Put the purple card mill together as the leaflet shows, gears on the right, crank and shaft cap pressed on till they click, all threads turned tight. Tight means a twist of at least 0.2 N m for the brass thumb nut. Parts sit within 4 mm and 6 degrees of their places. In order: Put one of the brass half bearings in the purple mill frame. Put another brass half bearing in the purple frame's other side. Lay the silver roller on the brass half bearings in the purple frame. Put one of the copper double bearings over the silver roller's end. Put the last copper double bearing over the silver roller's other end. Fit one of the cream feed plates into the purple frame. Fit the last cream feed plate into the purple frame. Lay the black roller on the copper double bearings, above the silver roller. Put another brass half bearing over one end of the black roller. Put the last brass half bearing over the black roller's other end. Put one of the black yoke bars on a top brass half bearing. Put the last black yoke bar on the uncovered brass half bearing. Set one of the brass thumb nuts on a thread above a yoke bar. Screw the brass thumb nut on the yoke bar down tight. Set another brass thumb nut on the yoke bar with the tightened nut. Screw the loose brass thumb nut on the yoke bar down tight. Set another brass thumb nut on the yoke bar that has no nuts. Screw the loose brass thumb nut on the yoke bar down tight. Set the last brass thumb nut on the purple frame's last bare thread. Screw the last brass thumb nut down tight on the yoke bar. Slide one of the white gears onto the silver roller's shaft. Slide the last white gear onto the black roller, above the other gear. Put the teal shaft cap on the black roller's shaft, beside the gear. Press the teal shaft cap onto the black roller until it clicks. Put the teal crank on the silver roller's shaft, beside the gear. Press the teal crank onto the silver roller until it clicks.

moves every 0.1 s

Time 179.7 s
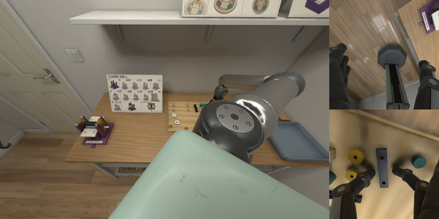C547 R589673391500600500533500406030t500475645i523598633m500523646r477603629e602561329 L360586273500600500560500580126t500576645i523426647m500426647r477426647e392503205 E446548

Rt500504500m500496500
hold
Rt500504500m500496500
Rt500504500m500496500
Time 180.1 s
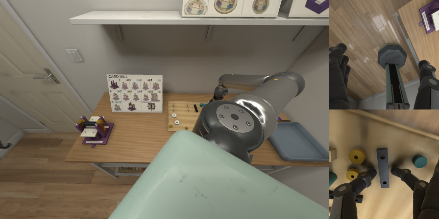C547 R589673391500600500532500405025t500477645i523598633m500520646r477603629e602561329 L360586273500600499560500580126t500576645i523426647m500426647r477426647e392503205 E446548

Rt500505500m500496500
Rm500496500
Rt500505500m500496500
Rt500505500m500496500
Rt500505500m500501500
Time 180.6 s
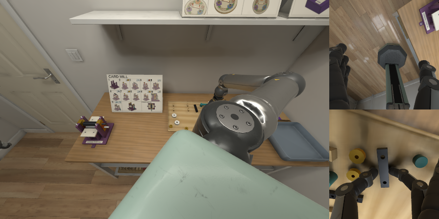C547 R589673391499600501532501405017t500480645i523598633m500515646r477603629e602561329 L360586273500600499560500580126t500576645i523426647m500426647r477426647e392503205 E446548

R501501497t500505500
Rt500506500
hold
Rt500503499m500496499r500499501
R502500496t500505497i500502498m500491497r500496504
R502498496t500508496i500499501m500486495r500494505
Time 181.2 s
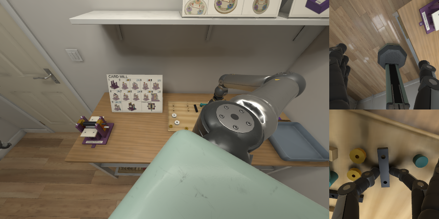C547 R589673391499600501532501405015t500483645i523598634m500516646r477602630e602561328 L360586273500600499560500580126t500576645i523426647m500426647r477426647e392503205 E446548

R501495497i500496503m500488496r500494505
R500491498t500508497i500495504r500494505
R500491498i500495504r500494505
Ri500495504r500494505
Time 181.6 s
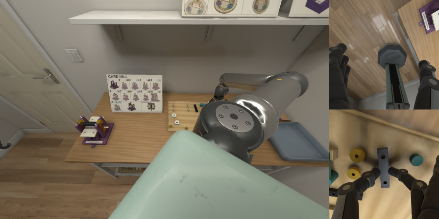C547 R589671390500600500532500405013t500484644i523593637m500515646r477595635e602560327 L360586273500600499560500580126t500576645i523426647m500426647r477426647e392503205 E446548

Rr500494504
hold
Rr500497502
Rr500496503
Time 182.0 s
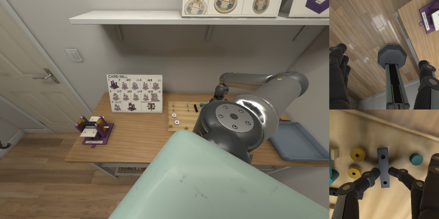C547 R589671390500600500532500405013t500484644i523588641m500515646r477589640e602560328 L360586273500600499560500580126t500576645i523426647m500426647r477426647e392503205 E446548

hold
R498498498r500498501
Rr500501499
hold
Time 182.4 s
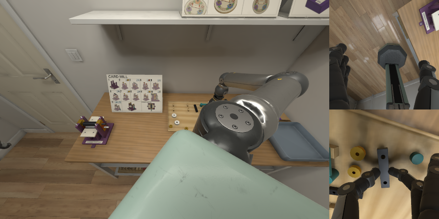C547 R589670390500600500533500405013t500484644i523587641m500515646r477585643e602560328 L360586273500600499560500580126t500576645i523426647m500426647r477426647e392503205 E446548

hold
R498488498
R492478497500499500500
R473481494500495500500
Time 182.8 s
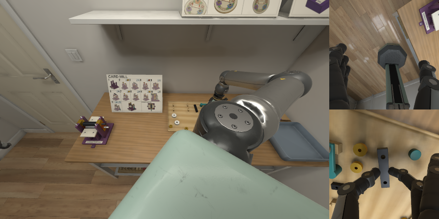C547 R587666390500600500533500406013t500484644i523587641m500515646r477584643e603559326 L360586273500600499560500580126t500576645i523426647m500426647r477426647e392503205 E446548

R453488490500492500500e497502504
R441491489500491500500e493505511
R438492490500491500500
R440493489500491500500
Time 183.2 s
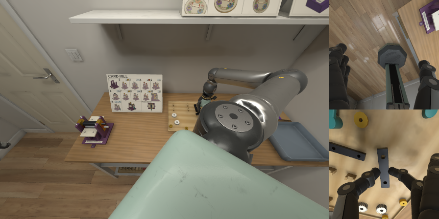C547 R564661386500600500545500411013t500484644i523587641m500515646r477584643e601558330 L360586273500600499560500580126t500576645i523426647m500426647r477426647e392503205 E446548

R439493488500491501500
R440493488500491501500
R440492488500491500500
R440492489500491500500
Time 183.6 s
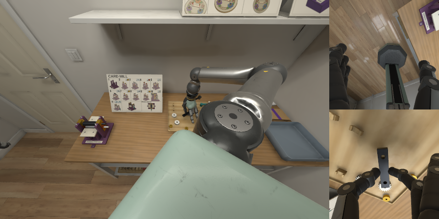C547 R537659382500600501557500418013t500484644i523587641m500515646r477584643e592558341 L360586273500600499560500580126t500576645i523426647m500426647r477426647e392503205 E446548

R438491489499490501500
R439488489499491501500m500488495
R441484489500491500500
R442479489500490500500e457495526
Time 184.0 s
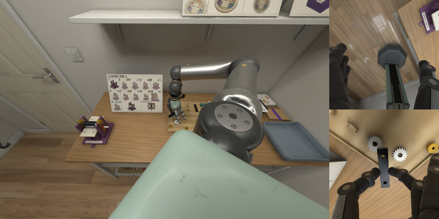C547 R511654377500600500568500427013t500484644i523587641m500515646r477584643e576558354 L361586273500600499560500580126t500576645i523426647m500426647r477426647e393502205 E446548

R444474489500490501500e455491523 Le500499502
R446470490500490501500
R449466491500491500500
R450464490500491500500e453476514
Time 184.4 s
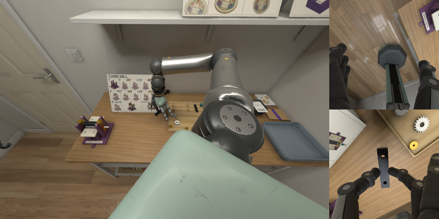C547 R487642374500600500578500438013t500484644i523587641m500515646r477584643e557554363 L361586273500600499560500580126t500576645i523426647m500426647r477426647e393502205 E446548

R450463490500491500500e449461509
R451462491500491500500e450456504
R452461492500491500500e451459498
R452461491500490500500e451461494
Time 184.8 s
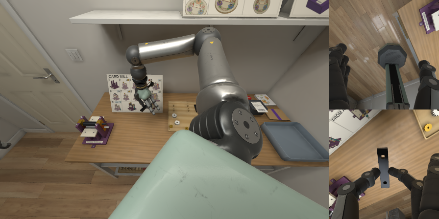C547 R465625371500600500586500449013t500484644i523587641m500515646r477584643e536536365 L361586273500600499560500580126t500576645i523426647m500426647r477426647e393502204 E446548

R453462491500490500500e451463489
R451462491500491501500e451468486
R450463491500491501500e450469481
R450466490500490500500e448473478
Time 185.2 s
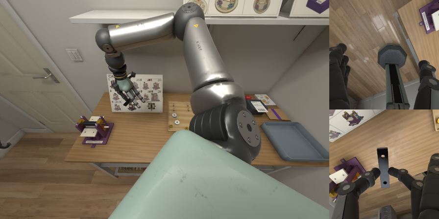C547 R444609367500600500592500462013t500484644i523587641m500515646r477584643e516521359 L361586273500600499560500580126t500576645i523426647m500426647r477426647e393502204 E446548

R447471488500489500500e445481476
R445488484500488500500
R445505482501488501500
R452523480501489501500
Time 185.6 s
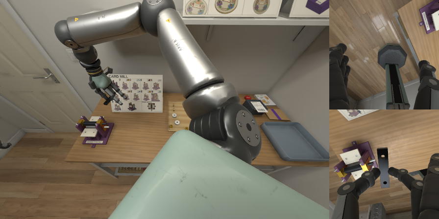C547 R420604362500600500598500478013t500484644i523587641m500515646r477584643e493517349 L361586273500600500560500580126t500576645i523426647m500426647r477426647e393502205 E446548

R459535480500490501500
R464542481500491500500
R468543481500491501500
R476534484501493501500
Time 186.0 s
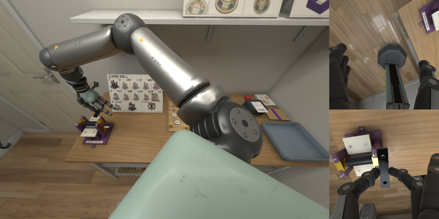C547 R403621353500600500600500493013t500484644i523587641m500515646r477584643e475528342 L361586273500600500560500580126t500576645i523426647m500426647r477426647e394502204 E446548

R484523490501495501500
R492511494
hold
R502499500
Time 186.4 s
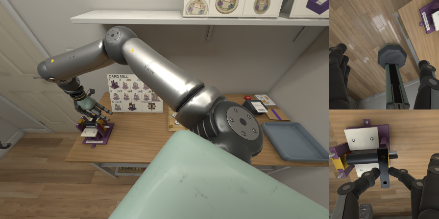C547 R398628350500600500600500498013t500484644i523587641m500515646r477584643e470532339 L361586273500600500560500580126t500576645i523426647m500426647r477426647e394502204 E446548

hold
hold
B507505500
B518513501
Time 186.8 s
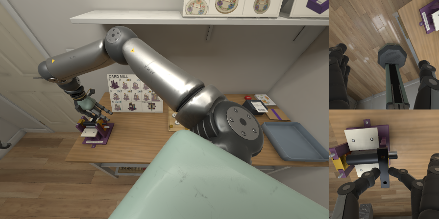C547 R397627351499600500600501498013t500484644i523587641m500515646r477584643e469533339 L361586273500600499560500580126t500576645i523426647m500426647r477426647e392502204 E446548

B529520502
B534524503
B534524503
R501499498 B528520503
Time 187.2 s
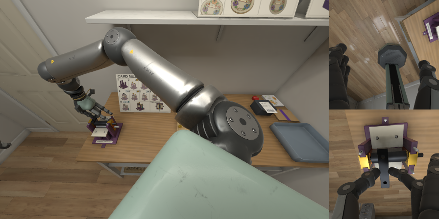C547 R398629351500600500600500498013t500484644i523587641m500515646r477584643e470533338 L361587273501600499560500580126t500576645i523426647m500426647r477426647e395503205 E446548

B518513502
hold
hold
hold
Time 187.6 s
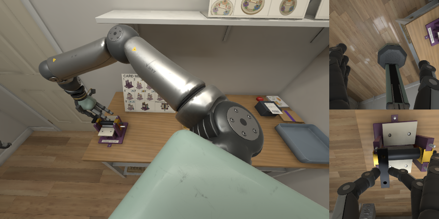C547 R399627351500600501600500498013t500484644i523587641m500515646r477584643e472532340 L363586273500600500560500580126t500576645i523426647m500426647r477426647e395502204 E446548

hold
hold
hold
hold
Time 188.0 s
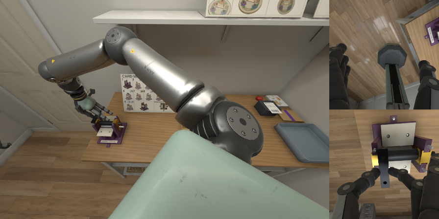C547 R398628351500600500600500498013t500484644i523587641m500515646r477584643e470533339 L361587273501600499560500580126t500576645i523426647m500426647r477426647e394502205 E446548

hold
Rt500507498m500487495
hold
R498501500501500500500
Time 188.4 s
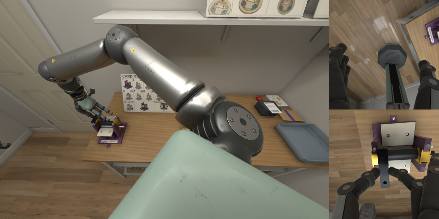C547 R398627351500600500600501498013t500483645i523587641m500514646r477584643e470532339 L361586273500600500560500580126t500576645i523426647m500426647r477426647e393502204 E446548

R491507502503501498500
R488509502504501497500
R493505499
R499500499
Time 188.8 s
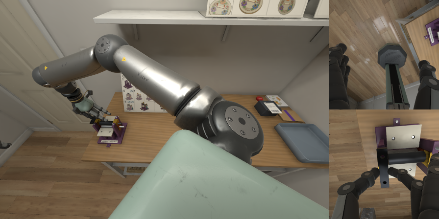C547 R394631351503600504600498497013t500483645i523587641m500514646r477584643e464536333 L361587273501600499560500580126t500576645i523426647m500426647r477426647e394502205 E446548

hold
R503498500
hold
hold
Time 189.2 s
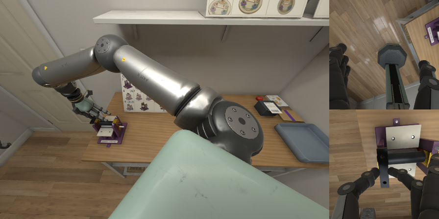C547 R394630352502600504600498497013t500483645i523587641m500514646r477584643e464536333 L361586273500600500560500580126t500576645i523426647m500426647r477426647e393502204 E446548

R501502499500500502500
R501504499500500503500
R503504500501500503500
R502504500
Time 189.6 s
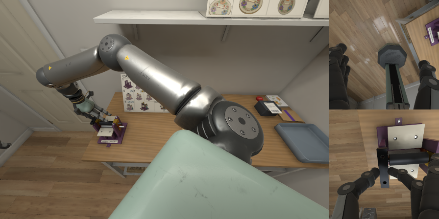C547 R394632352499600505600501497013t500483645i523587641m500514646r477584643e466536336 L361586273500600500560500580126t500576645i523426647m500426647r477426647e394502204 E446548

R502503499
hold
R502499500
hold
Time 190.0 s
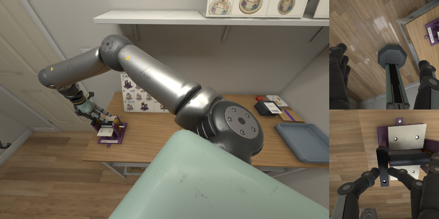C547 R394633352499600505600502497013t500483645i523587641m500514646r477584643e466537337 L361586273500600500560500580126t500576645i523426647m500426647r477426647e394502204 E446548

hold
hold
R502502500497500500500
R502504501495500500500
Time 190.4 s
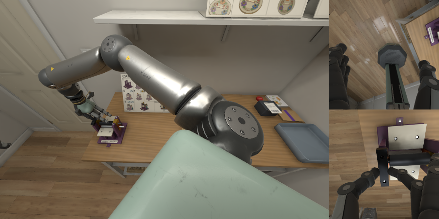C547 R394634352499600504600502497013t500483645i523587641m500514646r477584643e466537337 L361586273500600500560500580126t500576645i523426647m500426647r477426647e394502205 E446548

R502506501494500501500e498514502
R502506500495500501500e499515503
Re497513500
R502500500499500500500
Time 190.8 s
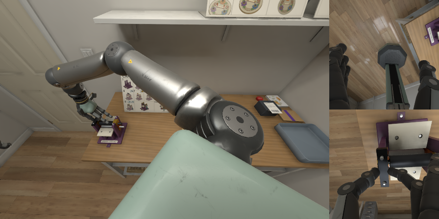C547 R394636352498600497600502497013t500483645i523587641m500514646r477584643e467542338 L361586273500600500560500580126t500576645i523426647m500426647r477426647e393502204 E446548

hold
R502499499
hold
hold
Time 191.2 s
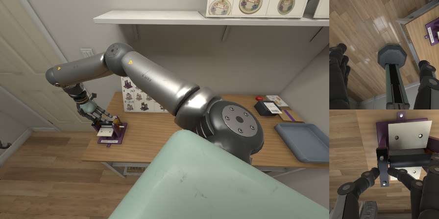C547 R394636352498600496600502497013t500483645i523587641m500514646r477584643e467542338 L361586273500600500560500580126t500576645i523426647m500426647r477426647e394502204 E446548

hold
R503499500
hold
hold
Rt500506498i500501499m500492497r500504498
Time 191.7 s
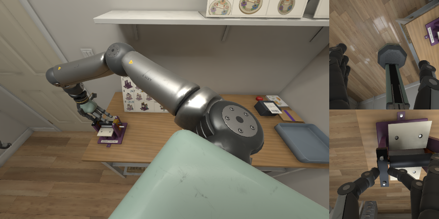C547 R394636352498600496600502497013t500483645i523587641m500514646r477584643e467542339 L361586273500600500560500580126t500576645i523426647m500426647r477426647e394502204 E446548

Rt500502499m500497499r500501499
Rt500499500i500501500m500501500r500499500
Ri500502499r500499501
Rt500499500m500501500r500497502
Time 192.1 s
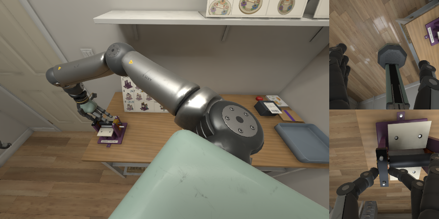C547 R394636352498600496600502497016t500481646i523586642m500515646r477584643e467542339 L361586273500600500560500580126t500576645i523426647m500426647r477426647e393502204 E446548

R502498499m500501500
R503488499t500497500i500503498m500503500r500503498
R507477501500502500500t500493499i500507495m500507500r500510494
R525477506500510500500i500510493m500507500
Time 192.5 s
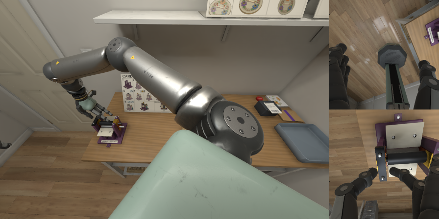C547 R396630353498600497600502493024t500477645i523590639m500519646r477588641e469539340 L361587273500600500560500580126t500576645i523426647m500426647r477426647e394502204 E446548

R545485511500519500500t500496500i500507495r500513491
R557497515500524500500t500499500m500503501r500511491e550495538
R559507516499526500500i500505496r500508494e551502534
R558514516499526500500i500505496r500506495e549509529
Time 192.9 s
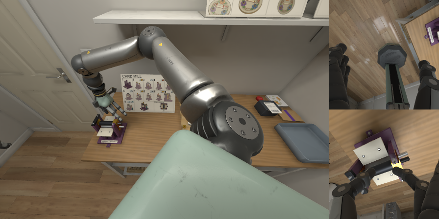C547 R420631359497600498591502458031t500475645i523597634m500523647r477600632e490536355 L361586273500600500560500580126t500576645i523426647m500426647r477426647e393502204 E446548

R557517515500526499500
R556519514500526499500i500504496r500502498
R557520515499527499500
R558519515499526499500
